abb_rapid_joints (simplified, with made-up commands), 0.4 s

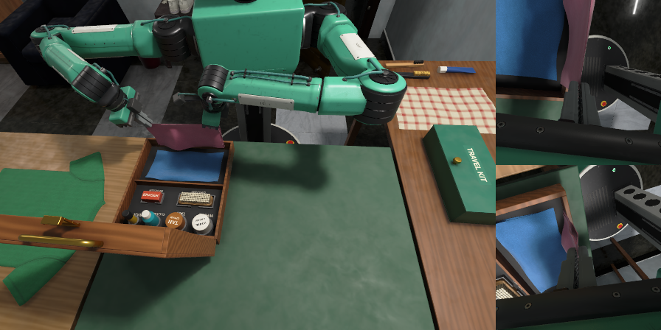R joints 82 94 -72 137 -62 92 -35, 302 -350 150, -19 30 -93, -96 14 24, 3. L joints 98 6 -88 112 110 -74 8, 330 -137 153, -27 -21 -94, -96 13 25, 3. Torso joints 514. Base. Camera 908 -3 767, -56 -3 -83, 3 100 -6
T_ROB_R: MoveAbsJ [81.7,94.3,-71.5,137.4,-61.8,92.0,-34.6], v10, fine, tool0;
T_ROB_R: g_MoveTo 2.6;
T_ROB_L: MoveAbsJ [98.0,5.7,-88.1,111.6,110.3,-73.6,8.0], v10, fine, tool0;
T_ROB_L: g_MoveTo 2.6;
Set_torso [513.9];
Set_base [0.0,0.0,0.0];

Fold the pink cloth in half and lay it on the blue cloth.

T_ROB_R: MoveAbsJ [76.8,90.8,-75.1,133.3,-69.5,86.8,-38.1], v150, fine, tool0;
T_ROB_R: g_MoveTo 5.5;
T_ROB_L: MoveAbsJ [94.3,5.7,-91.9,107.6,105.3,-72.4,3.4], v150, fine, tool0;
T_ROB_L: g_MoveTo 5.3;
